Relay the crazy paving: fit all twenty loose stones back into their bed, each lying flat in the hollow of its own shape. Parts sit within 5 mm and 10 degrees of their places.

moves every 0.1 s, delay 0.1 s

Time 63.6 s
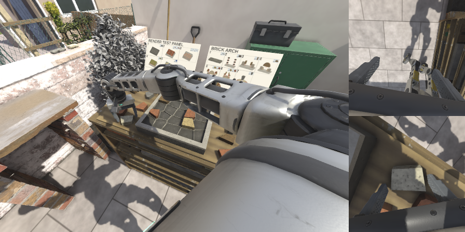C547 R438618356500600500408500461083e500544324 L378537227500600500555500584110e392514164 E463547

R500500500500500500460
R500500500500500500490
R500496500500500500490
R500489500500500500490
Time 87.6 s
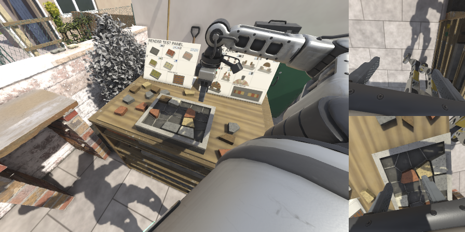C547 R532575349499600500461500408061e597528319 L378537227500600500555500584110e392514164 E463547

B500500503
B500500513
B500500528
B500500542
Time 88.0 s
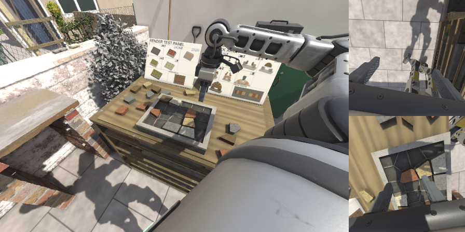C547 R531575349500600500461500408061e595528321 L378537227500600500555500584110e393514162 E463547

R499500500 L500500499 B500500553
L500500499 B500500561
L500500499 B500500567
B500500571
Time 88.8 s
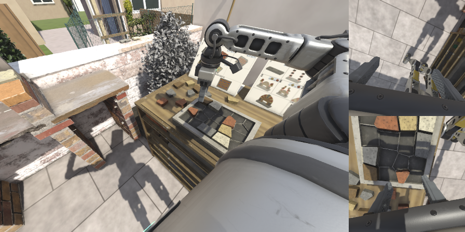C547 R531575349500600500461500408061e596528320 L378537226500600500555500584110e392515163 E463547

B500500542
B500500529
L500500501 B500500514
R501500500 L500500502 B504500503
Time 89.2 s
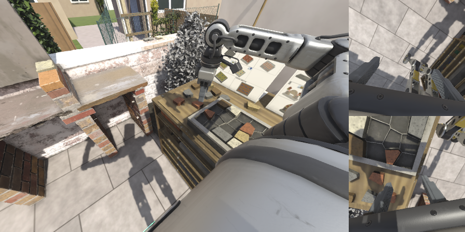C547 R531575349500600500461500408061e596528320 L378537226500600500555500584110e392515163 E463547

B514500499
B527500499
B540500499
B551500499
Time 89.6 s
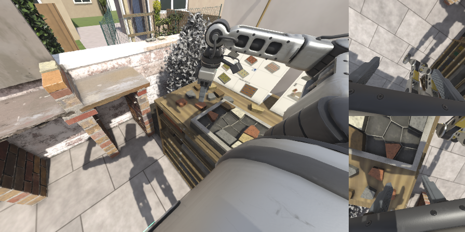C547 R531575349500600500461500408061e595528322 L378537227500600500555500584110e390514166 E463547

B557500499
B560500499
B560500499
B557500499
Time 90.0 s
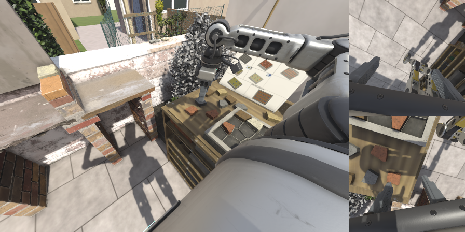C547 R532575349500600500461500408061e597528319 L378537227500600500555500584110e392514164 E463547

B550500499
B541500500
B529500500
B516500500
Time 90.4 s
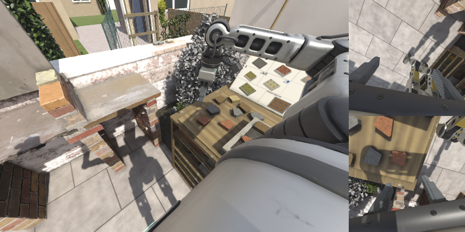C547 R532575349500600499461499408061e596528320 L378537227500600500555500584110e392514164 E463547

B504500498
B499500494
B499500488
B500500481
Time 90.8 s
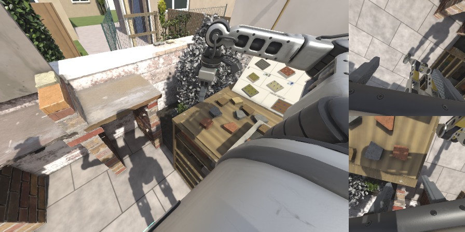C547 R532575349500600500461500408061e597528320 L378537227500600500555500584110e392514164 E463547

B500500474
R501500500 B500500468
R502500500 B501500462
L500500501 B501500456
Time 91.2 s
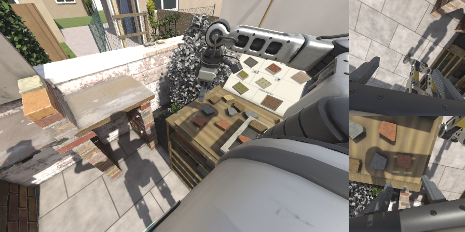C547 R532575349500600500461500408061e598528318 L378537227500600500555500584110e391514166 E463547

B500500451
B500500446
B500500441
R500500500 L500500501 B500500436
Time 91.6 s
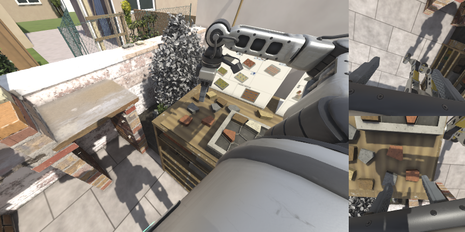C547 R532575349500600500461500408061e597528319 L378537227500600500555500584110e392514164 E463547

B500500431
B500500428
B500500425
B500500423
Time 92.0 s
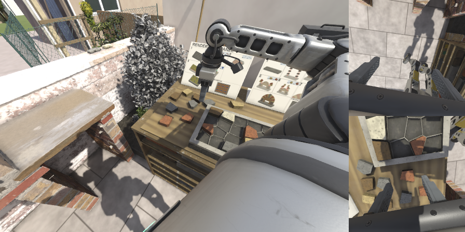C547 R532575349500600500461500408061e600528316 L378537227500600500555500584110e390514167 E463547

R501500500 B500500421
B500500419
B500500418
B500500417
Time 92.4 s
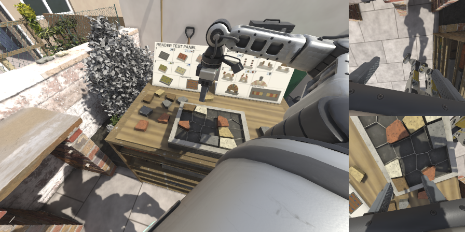C547 R532575349500600500461500408061e597528319 L378537227500600500555500584110e392514164 E463547

B500500418
B500500419
B500500420
B500500421
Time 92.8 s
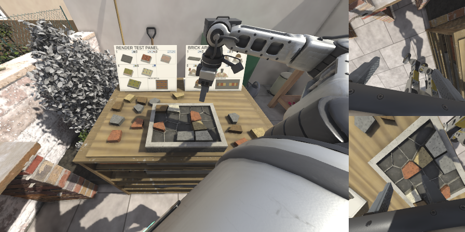C547 R532575349500600500461500408061e600528316 L378537227500600500555500584110e390514168 E463547

B500500423
B500500426
B500500430
B500500433
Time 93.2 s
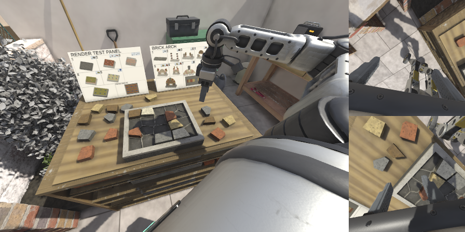C547 R532575349500600500461500408061e597528319 L378537227500600500555500584110e392514164 E463547

B500500437
R499500500 B500500442
B500500448
B500500453
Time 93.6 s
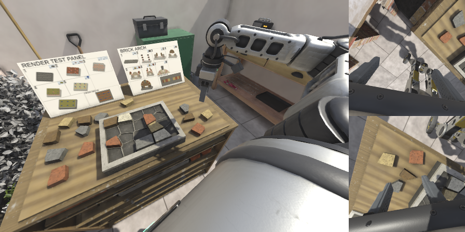C547 R532575349500600500461500408061e599528317 L378537227500600500555500584110e391514166 E463547

B500500458
B500500464
L500500499 B500500471
B500500477
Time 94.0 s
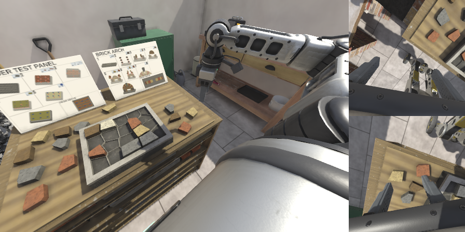C547 R532575349500600500461500408061e598528318 L378537227500600500555500584110e391514165 E463547

R499500500 B500500483
L500500499 B500500490
R499500500
hold
